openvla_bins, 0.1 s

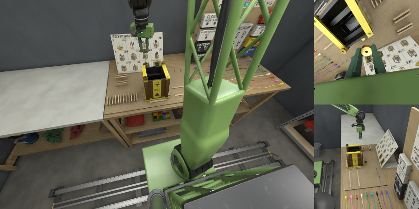R -75 -316 631, 1 59 81, -99 -11 9, 25. Camera 599, 0 -59 -81

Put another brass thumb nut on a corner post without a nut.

125 138 138 128 125 123 34
